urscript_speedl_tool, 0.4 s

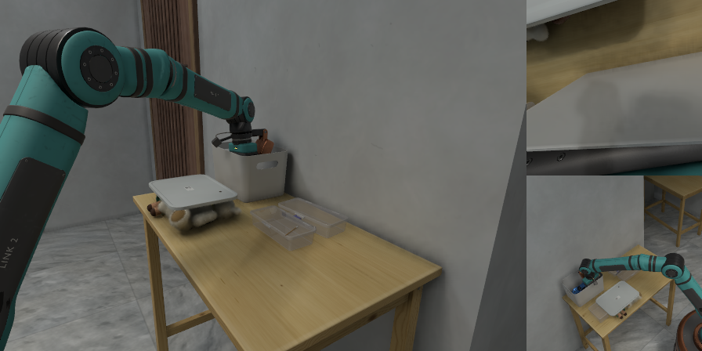R -57 309 1021, 8 99 -8, -55 11 83, 83. Base. Camera 370, 0 28 96, 100 -1 0

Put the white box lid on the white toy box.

speedl(in_tool([-0.003, -0.009, -0.076, 0.02, -0.04, -0.02]), a=5)
rq_move(156)
set_base([0.000, 0.000, 0.000])
